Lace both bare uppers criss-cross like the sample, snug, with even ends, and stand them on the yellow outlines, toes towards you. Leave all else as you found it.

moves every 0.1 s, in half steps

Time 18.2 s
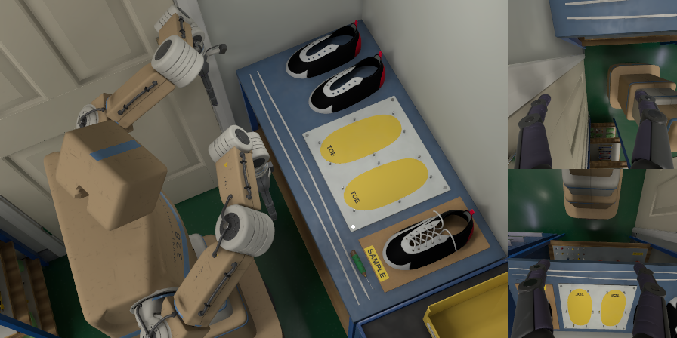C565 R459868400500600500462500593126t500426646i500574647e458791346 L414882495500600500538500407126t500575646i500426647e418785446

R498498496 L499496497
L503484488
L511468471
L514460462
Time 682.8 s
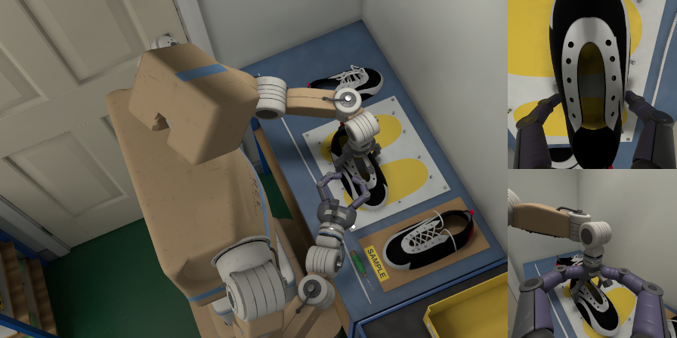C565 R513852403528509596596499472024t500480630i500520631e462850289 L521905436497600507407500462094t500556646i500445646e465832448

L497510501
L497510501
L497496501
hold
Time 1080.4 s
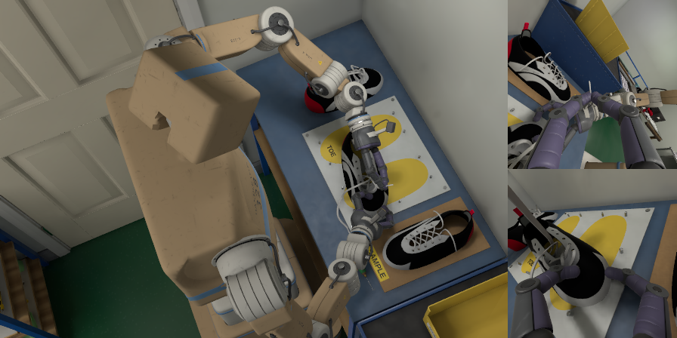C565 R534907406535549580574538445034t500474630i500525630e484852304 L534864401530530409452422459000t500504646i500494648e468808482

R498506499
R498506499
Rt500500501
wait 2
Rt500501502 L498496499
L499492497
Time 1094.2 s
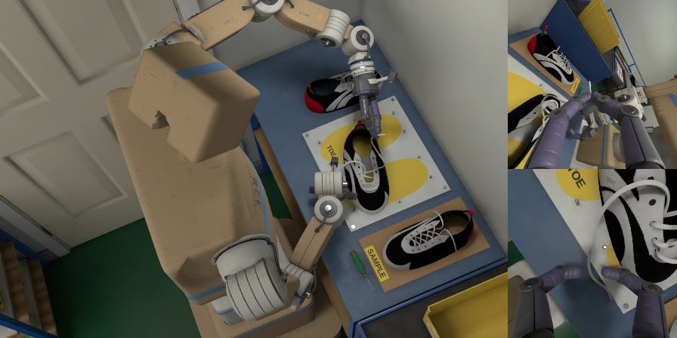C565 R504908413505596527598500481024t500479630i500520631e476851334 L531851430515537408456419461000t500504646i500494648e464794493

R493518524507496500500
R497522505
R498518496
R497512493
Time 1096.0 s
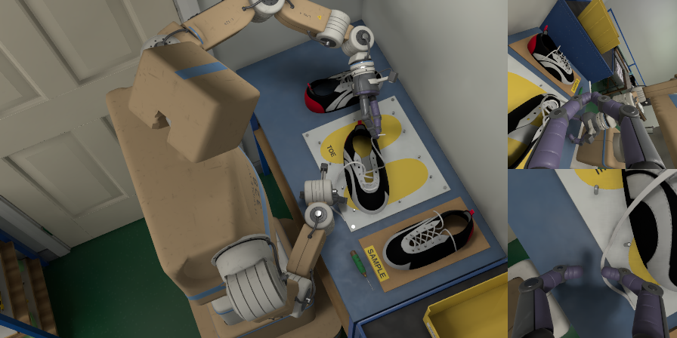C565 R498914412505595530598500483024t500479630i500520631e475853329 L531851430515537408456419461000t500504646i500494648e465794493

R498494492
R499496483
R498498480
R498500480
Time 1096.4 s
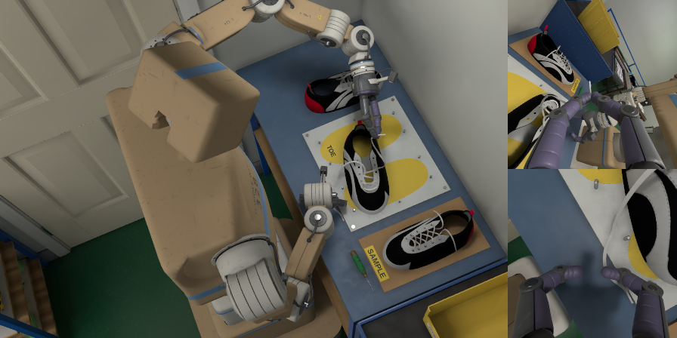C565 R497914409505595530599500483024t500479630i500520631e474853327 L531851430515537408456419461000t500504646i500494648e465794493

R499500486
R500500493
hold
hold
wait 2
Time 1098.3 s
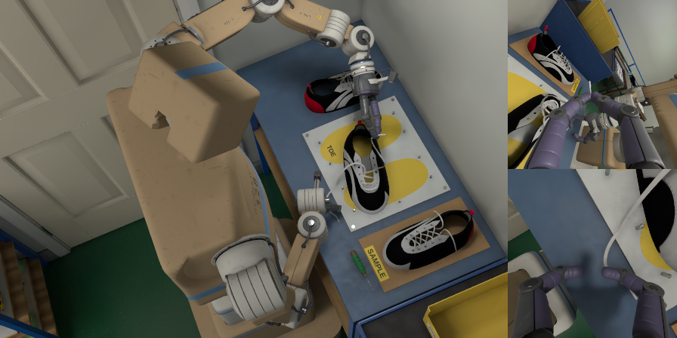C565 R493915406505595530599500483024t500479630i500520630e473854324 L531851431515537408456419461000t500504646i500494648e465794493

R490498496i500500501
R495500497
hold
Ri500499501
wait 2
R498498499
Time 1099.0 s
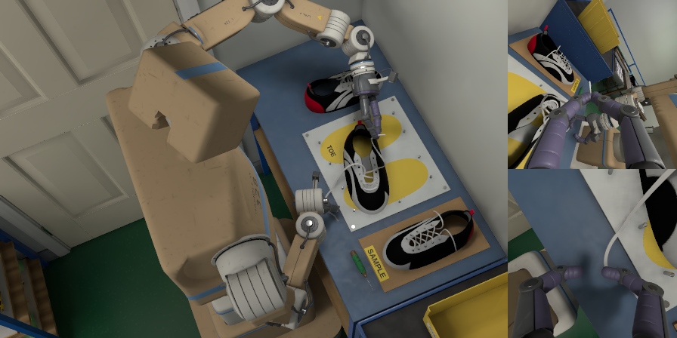C565 R492915406505595530598500483025t500479630i500520631e472854323 L531851430515537408456419461000t500504646i500494648e465794493

Re520498503
Re534496502
Rt500504501i500496500e537494504
R499494497t500502500i500497499
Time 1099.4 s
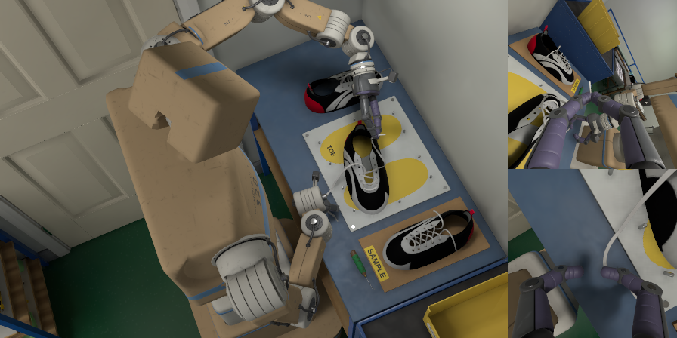C565 R492915406506595530598500483021t500481630i500518631e478853323 L531851430515537408456419461000t500504646i500494648e465794493

R499488497500498500500t500503500i500497500
R504486498496486500500t500500499i500497499
R512488500491470499500t500501500i500499500
R521492501484454500500i500497499
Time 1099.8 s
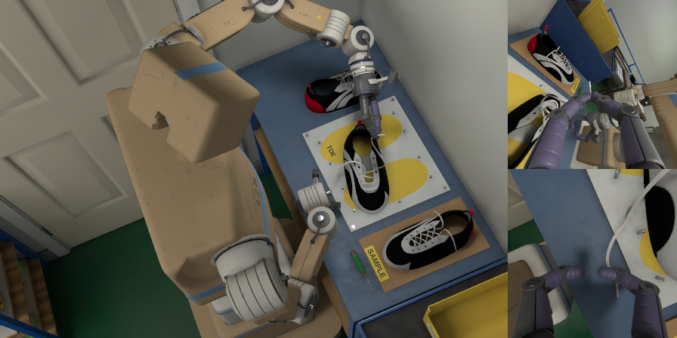C565 R494913406502596527600499497017t500482630i500516630e477853326 L531851430515537408456419461000t500504646i500494648e464794493

R524496503482444498500i500501500
R518498502487452499500e532478559
R510496499491468499500e536480541
R504496498494484499500
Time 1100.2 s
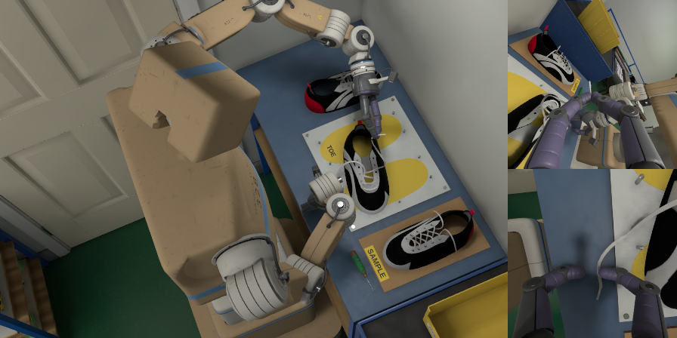C565 R497913406496598518596499526017t500483630i500516630e482850337 L531851431515537408456419461000t500504646i500494648e464794493

R499498497497494501500
R499498497
hold
hold
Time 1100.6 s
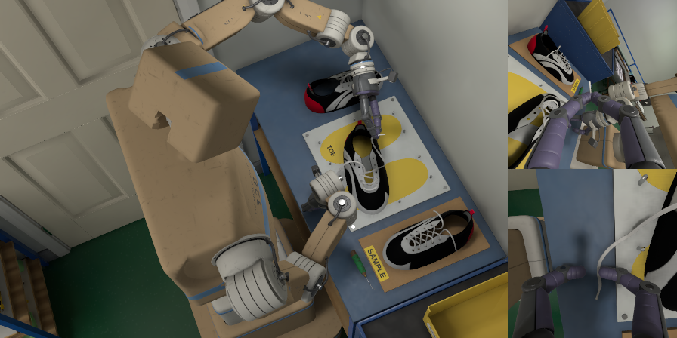C565 R497913406495598517596500527017t500483630i500517630e483849338 L531851431515537408456419461000t500504646i500494648e464794493

Re517494503
Re532488505
Re541484506
R500498500e537484509
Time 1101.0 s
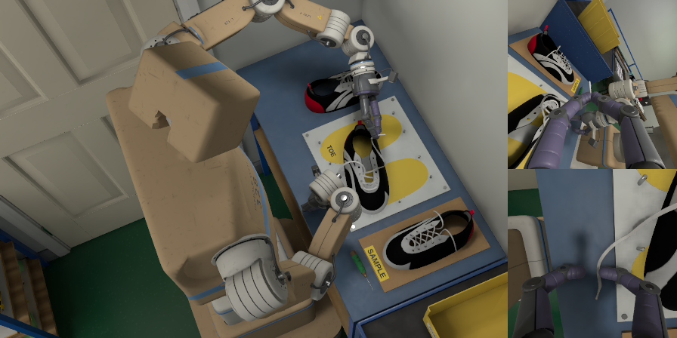C565 R497913406496598517596500527017t500483630i500517630e487847338 L531851431515537408456419461000t500504646i500494648e464794493

R501498505
R504500512
R499498497
hold
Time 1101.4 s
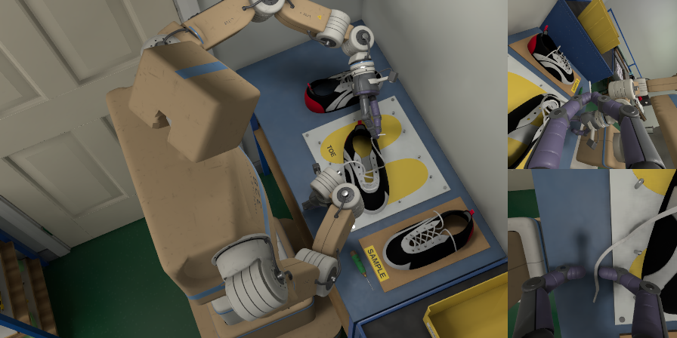C565 R498913407495598517596500527017t500483630i500517630e490846340 L531851431515537408456419461000t500504646i500494648e464794493

R496496491
hold
hold
R498498499501504498500
R501496503507520497500
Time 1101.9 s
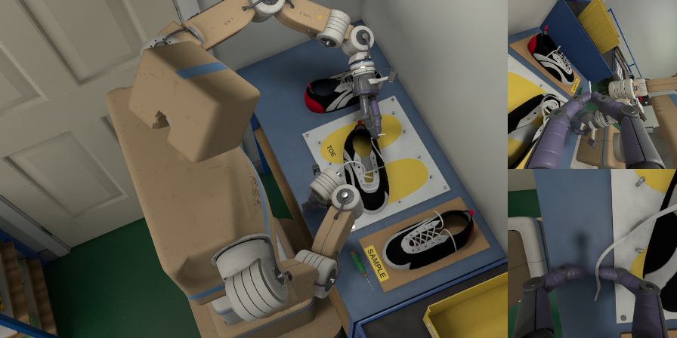C565 R497913407496598517596500526017t500483630i500517630e490846339 L531851431515537408456419461000t500504646i500494648e464794493

R501496505512538496500
R502498508515548495500
R500500507515546495500
R501504505511530497500
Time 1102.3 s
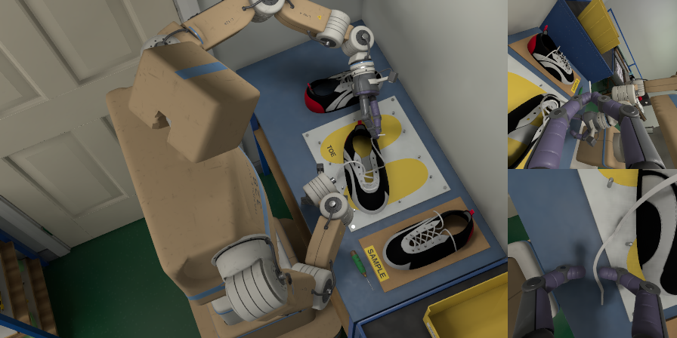C565 R498913409505597525600495497017t500483630i500517630e487849332 L531851430515537408456419461000t500504646i500494648e464794493

R501506503505512499500
R500504500
hold
hold
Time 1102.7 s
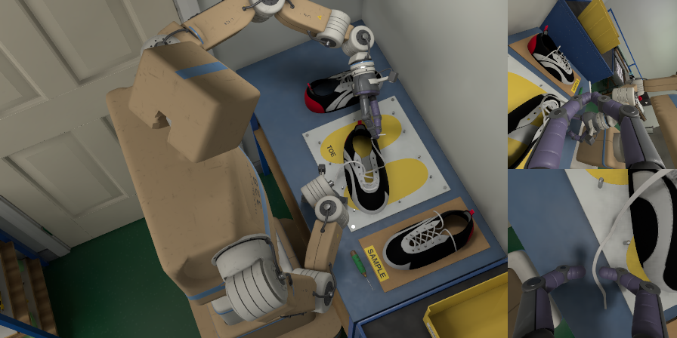C565 R499915410507596527599495491017t500483630i500517630e488850330 L531851430515537408456419461000t500504646i500494648e465794493

hold
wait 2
R499500497
R499502497
R499502497
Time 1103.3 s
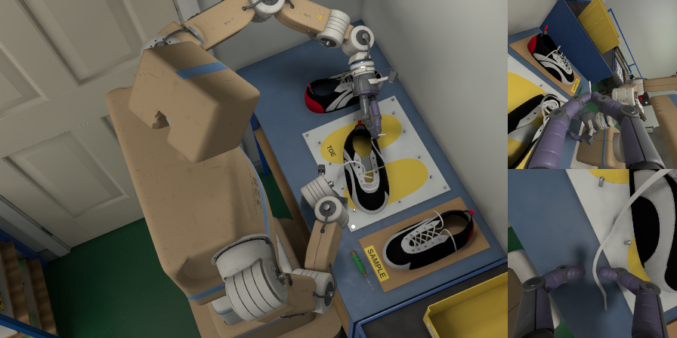C565 R499915410507596527599495491017t500483630i500517630e488850330 L531851431515537408456419461000t500504646i500494648e464794493

R499502497
R499502497
R499502497t500505500i500495500
R499502497t500504501
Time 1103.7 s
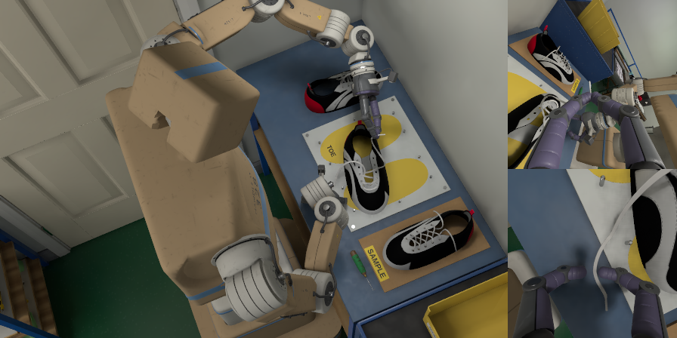C565 R498916410507596527599495491013t500485629i500515630e488849330 L531851430515537408456419461000t500504646i500494648e464794493

Rt500504501
Rt500502501i500495500
Rt500502501i500495500
Rt500502501
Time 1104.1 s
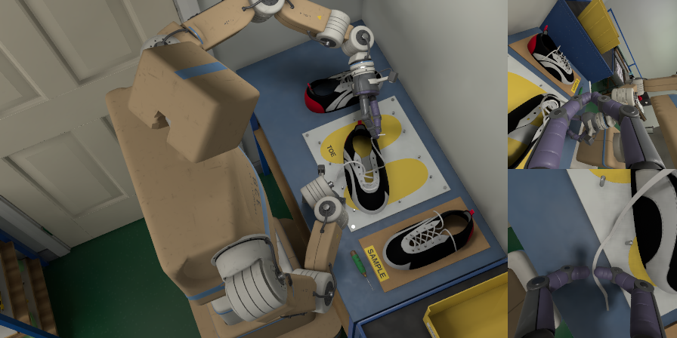C565 R498916410507596527599495491004t500489629i500509630e488849330 L531851431515537408456419461000t500504646i500494648e465794493

Rt500503501i500495500
Rt500503501i500495500
Rt500503501i500495500
Rt500503501i500495500
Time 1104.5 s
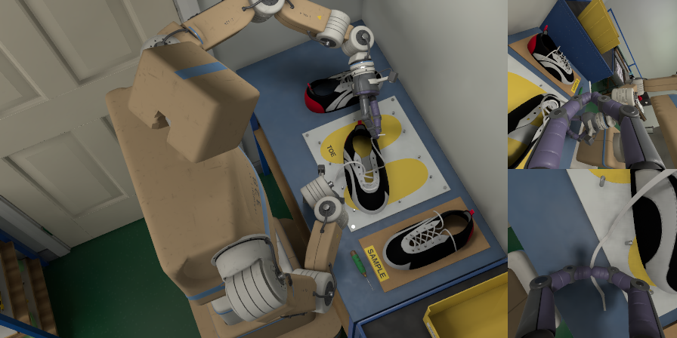C565 R498915410507596527599495491000t500492630i500505631e488849330 L531851430515537408456419461000t500504646i500494648e465794493

Rt500504501i500495500
Rt500500499i500498499
Rt500503498i500494497
Rt500505497i500491495
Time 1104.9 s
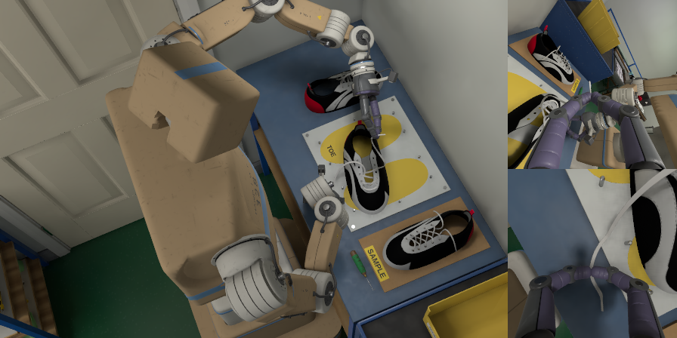C565 R499915410507596527599495491000t500491630i500505631e488849330 L531851431515537408456419461000t500504646i500494648e465794493

Rt500506497i500490494
R499500497
hold
R499502497
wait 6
R499484497
R499472497
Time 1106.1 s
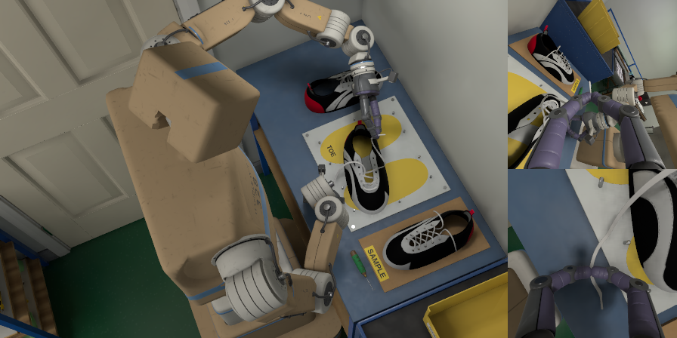C565 R499914410507596527599495491000t500492630i500505631e488850330 L531851430515537408456419461000t500504646i500494648e465794493

R499466497t500505497i500492495
R499468497t500503499i500494497
R499478497i500495497
hold
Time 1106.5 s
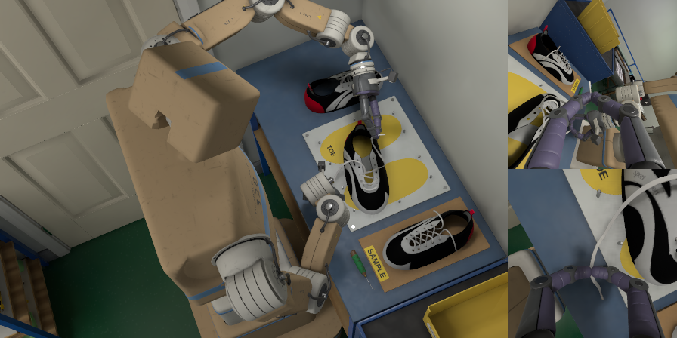C565 R499909410507596527599495491000t500492630i500505632e485850331 L531851430515537408456419461000t500504646i500494648e464794493

hold
hold
hold
R527468491522526499500
R553438483542550500500
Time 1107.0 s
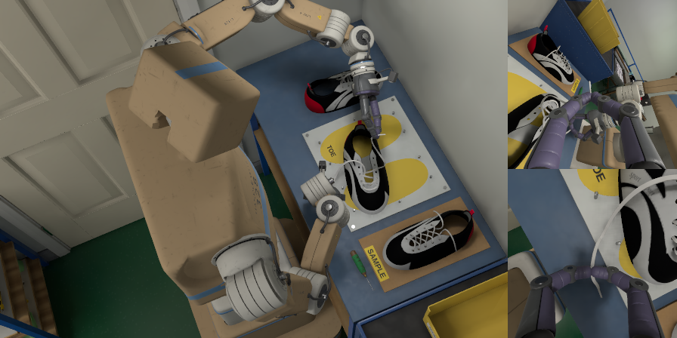C565 R499908410508596528599495490000t500492630i500505632e485851328 L531851431515537408456419461000t500504646i500494648e465794493

R567424475555558503500t500503498
R568424476561556504500i500493496e523494383
R570424477568550504500t500504497
R572424478572546504500i500492495
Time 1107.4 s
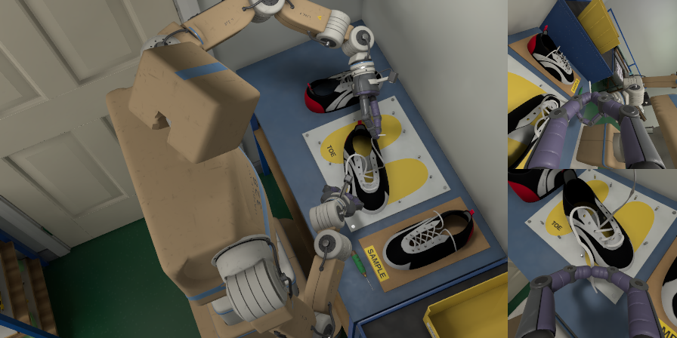C565 R515892406525576560585512449000t500492630i500505632e487851305 L531851430515537408456419461000t500504646i500494648e464794493

R573420477575544504500t500505497i500491495
R572418478573544503500i500490494
R573412481575546499500
R569412483575548497500
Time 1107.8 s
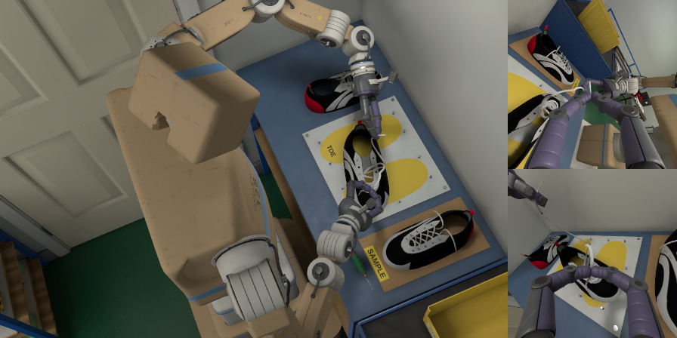C565 R530874402546540579567544440000t500492630i500505632e477850293 L531851430515537408456419461000t500504646i500494648e464794493

R546440486551534494500e458510512
R522468490526518495500
Ri500492495
R501496498503504499500t500503498i500494496
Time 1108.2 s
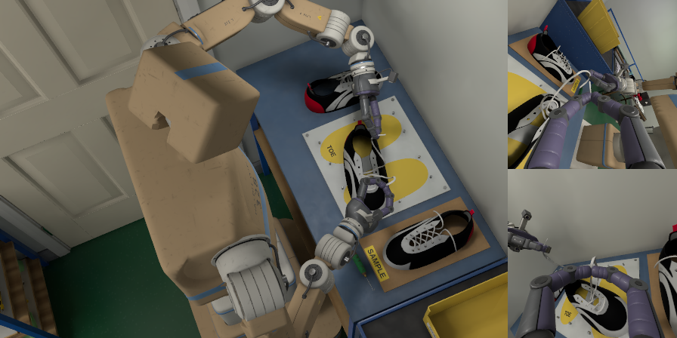C565 R537866400559520578559556442000t500492630i500505632e472851294 L531851430515537408456419461000t500504646i500494648e465794493

Ri500495497
hold
hold
hold
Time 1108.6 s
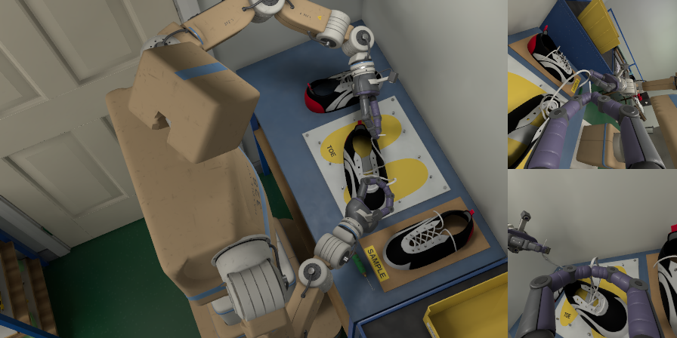C565 R537866400560519578558556441000t500492630i500505632e471852294 L531851430515537408456419461000t500504646i500494648e465794493

hold
R497496501
hold
hold
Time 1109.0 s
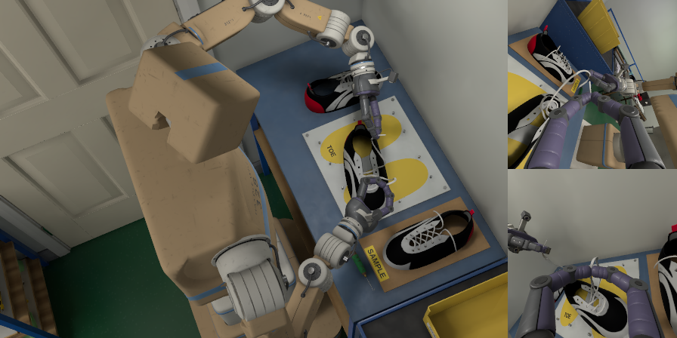C565 R537866401560519578558556441000t500492630i500505632e471852295 L531851430515537408456419461000t500504646i500494648e465794493

hold
L471510478499488497500
L442526457496476495500
L415538439494464494500
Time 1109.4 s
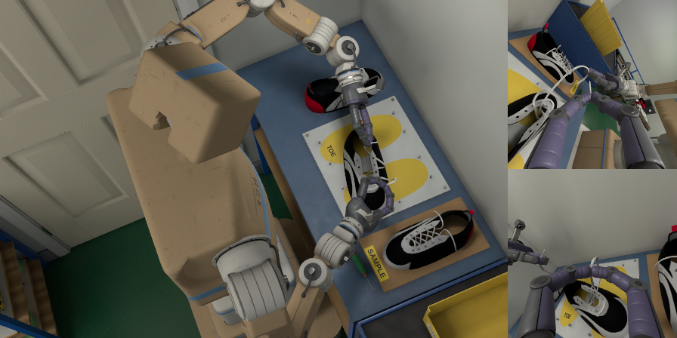C565 R537866401560519578558556441000t500492630i500505632e471852295 L524855425525535410459419457000t500504646i500494648e459794498

L405544430494458494500
L404552427493458500500
L415560432493460507500
L432572439494466517500
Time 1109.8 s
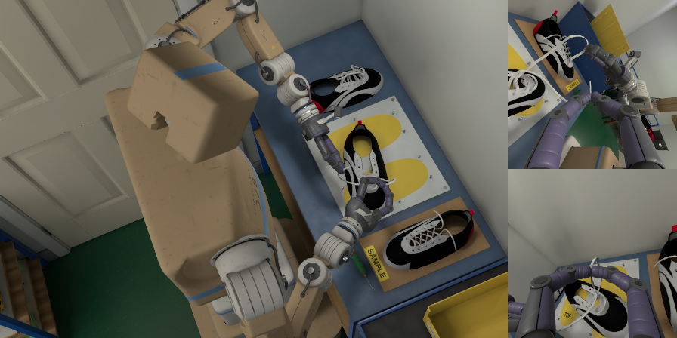C565 R537866401560519578558556441000t500492630i500505632e471852295 L507866412550532419474417451000t500504646i500494648e447806504

L441584443494470525500
L449592445494474534500
L457592448493474538500e499570452
L470584446493476538500e506562448
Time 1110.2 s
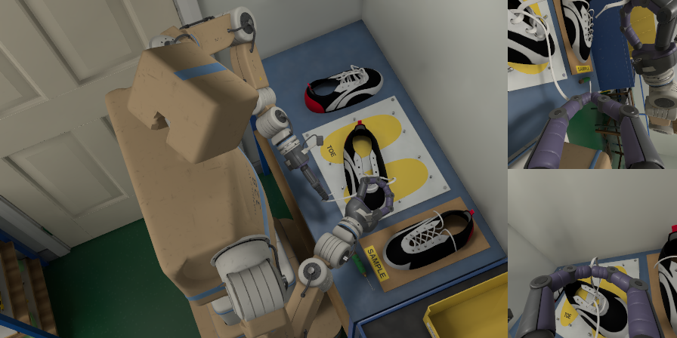C565 R537866401560519578558556441000t500492630i500505632e471852295 L497886401555542428504412453000t500504646i500494648e444822496

L481576444494476536500e509558442
L492564441495476535500e511550439
L502554440495478532500e515542437
L510546441496484521500e520536437
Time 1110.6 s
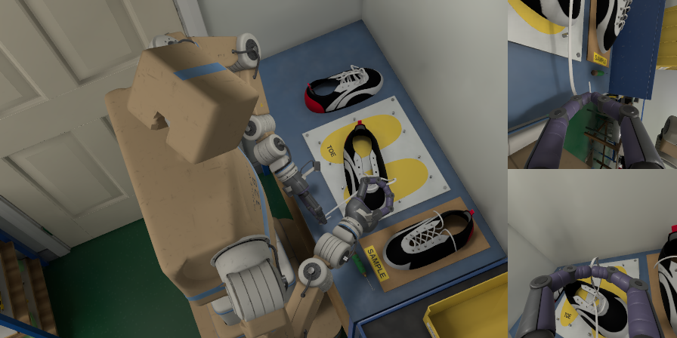C565 R537866401560519578558556441000t500492630i500505632e471852295 L496899389555552434532414459000t500504646i500494648e446833484

L515540446e519530439
L518526455e517520449
L517516464502500501500e513514459
L510508480t500489493i500522487
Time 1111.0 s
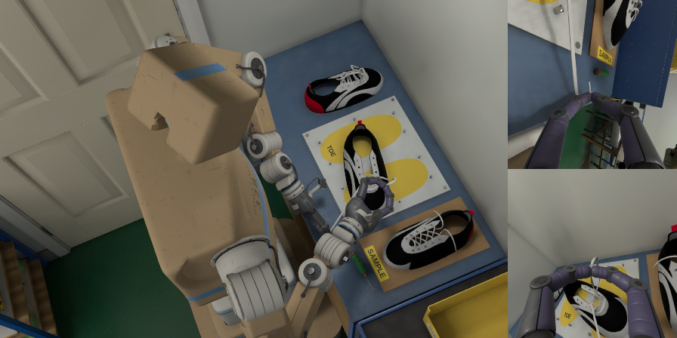C565 R537866400560519578558556441000t500492630i500505632e471852295 L500905380555553435535415460000t500504646i500494648e449838472

Lt500504498i500503495
Lt500514500i500489498
Lt500514501i500485500
Lt500512501i500485501
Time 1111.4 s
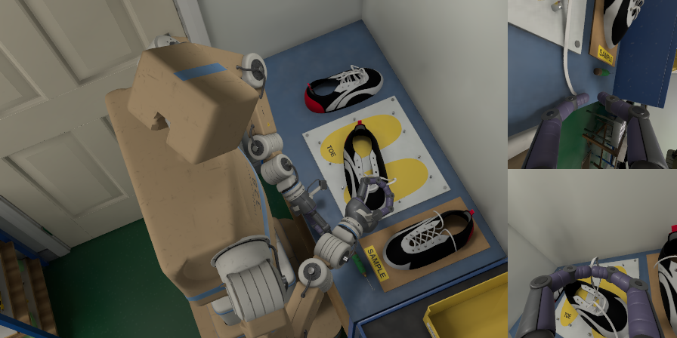C565 R537866401560519578558556441000t500492630i500505632e471852295 L500905380555553436535415459016t500518646i500485646e449838471

Lt500504501i500493501
hold
Lt500499500
hold
L498496499
L492484498
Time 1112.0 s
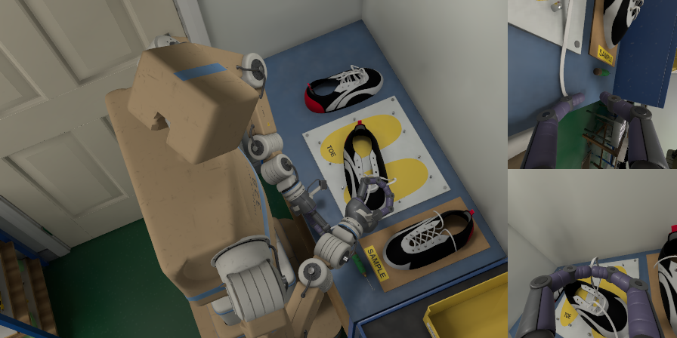C565 R537866401560519578558556441000t500492630i500505632e471852295 L500905380555553436535415459022t500519646i500481647e449838472

L485468498
L480450506
L478440521499500502500
L477428556496498507500
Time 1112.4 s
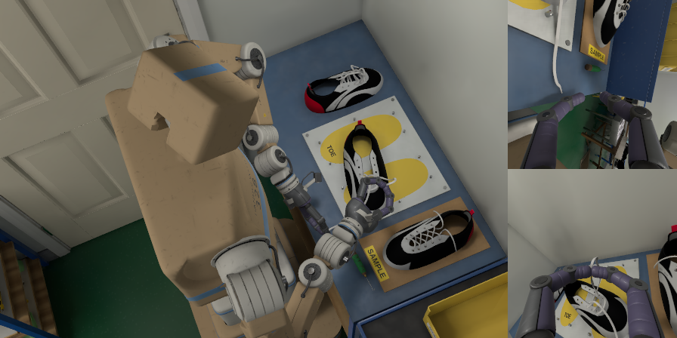C565 R537866400560519578558556441000t500492630i500505632e471852295 L496895383554554436536416460022t500519646i500481647e449835478

L478426582493498515500
L481430592493498519500
L485440582493498519500
L489464549494498513500
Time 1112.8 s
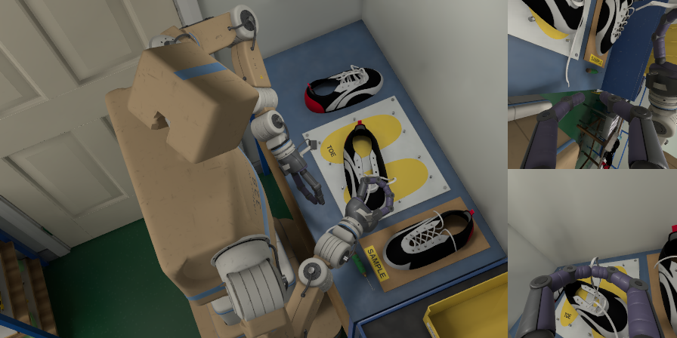C565 R537866401560519578558556441000t500492630i500505632e471852295 L493882401549557435547419464022t500519646i500481647e445821496

L494484517
Le506492501
hold
hold
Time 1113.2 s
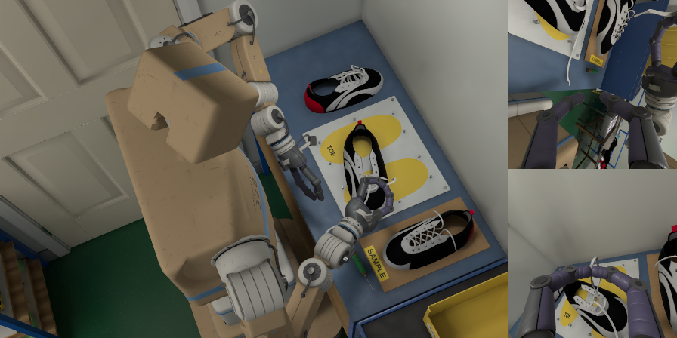C565 R537866401560519578558556441000t500492630i500505632e471852295 L492881401549558434548420465022t500519646i500481647e445818498

hold
hold
L499500502
hold
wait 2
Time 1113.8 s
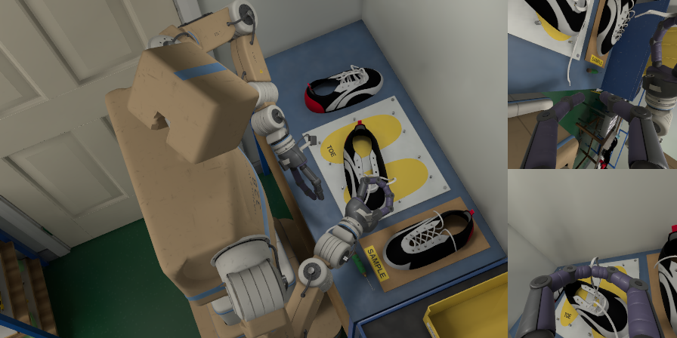C565 R537866401560519578558556441000t500492630i500505632e471852295 L493881402548558434548420465022t500519646i500481647e445818498

R509506524496496510500 L525506532524502510500t500497499i500504499
R521518550492492516500 L553514567546504521500t500494498i500509497
R532526566489490522500 L572514589544506539500t500498499i500504499
R532532571488490523500t500504498i500494496 L572512598528502557500t500502501i500498501
